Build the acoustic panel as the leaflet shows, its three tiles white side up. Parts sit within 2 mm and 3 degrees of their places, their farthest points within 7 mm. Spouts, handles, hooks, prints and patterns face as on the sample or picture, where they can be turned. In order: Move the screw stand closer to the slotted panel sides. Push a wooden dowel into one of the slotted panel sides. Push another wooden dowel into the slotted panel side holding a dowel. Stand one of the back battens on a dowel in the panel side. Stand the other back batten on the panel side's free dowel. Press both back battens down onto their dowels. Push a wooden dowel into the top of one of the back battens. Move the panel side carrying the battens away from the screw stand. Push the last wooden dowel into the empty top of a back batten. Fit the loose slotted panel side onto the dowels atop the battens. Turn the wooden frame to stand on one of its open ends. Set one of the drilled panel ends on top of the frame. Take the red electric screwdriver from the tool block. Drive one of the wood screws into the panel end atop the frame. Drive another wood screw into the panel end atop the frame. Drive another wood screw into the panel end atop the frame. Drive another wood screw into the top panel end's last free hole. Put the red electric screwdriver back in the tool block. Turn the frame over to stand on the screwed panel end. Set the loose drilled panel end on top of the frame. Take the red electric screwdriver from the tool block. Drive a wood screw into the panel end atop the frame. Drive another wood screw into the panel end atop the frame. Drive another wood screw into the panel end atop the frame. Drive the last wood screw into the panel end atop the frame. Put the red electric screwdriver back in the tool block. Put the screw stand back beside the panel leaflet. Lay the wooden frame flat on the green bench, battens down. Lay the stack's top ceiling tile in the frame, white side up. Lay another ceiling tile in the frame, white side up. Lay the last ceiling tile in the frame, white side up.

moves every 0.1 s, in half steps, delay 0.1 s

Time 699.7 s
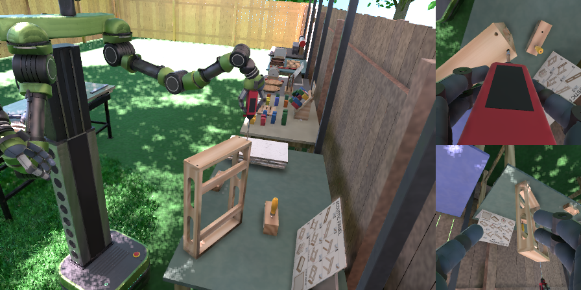C528 R378626434554582518461505592055t500463645i512535646m488536647e334655484 L543611550500600500599500512035t500525644i512474646m488474646e458595586

hold
L498498504
L498492504
L498490504
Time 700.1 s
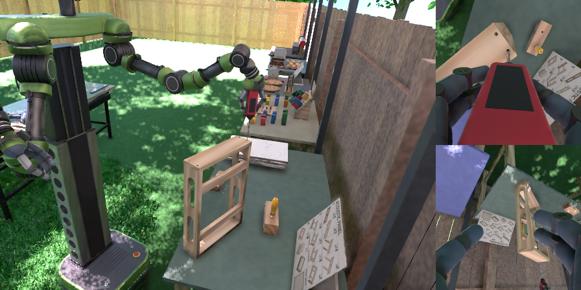C528 R378626434554582518461505592055t500463645i512535646m488536647e334655484 L543611550499600501599501512035t500525644i512474646m488474646e459595586

L497490503
L495494502
L495500502
L495504502t500460478
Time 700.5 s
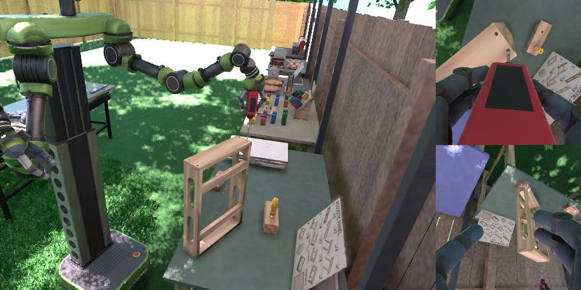C528 R378626434554582518461505592055t500463645i512535646m488536647e334655484 L543610550499600501599500512035t500525644i512474646m488474646e458595585

hold
hold
hold
L498484504
